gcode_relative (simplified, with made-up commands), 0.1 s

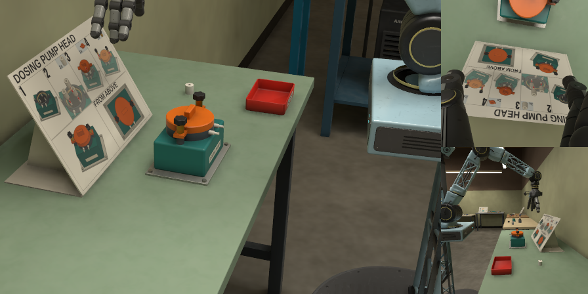R 731 89 324, 0 0 -100, 0 100 0, 152, tips 0 -93 176, 30 123 159, 0 90 178, -30 123 159. Camera 248 1566 856, 15 -86 -48, -98 -19 3

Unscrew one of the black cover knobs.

G91 G1 X-1.3 Y0.4 Z-1.0 A0.0 B0.0 C-1.0 S152.3
M100 (thumb) 0.0 3.5 -0.2
M100 (middle) 0.0 -3.0 0.0
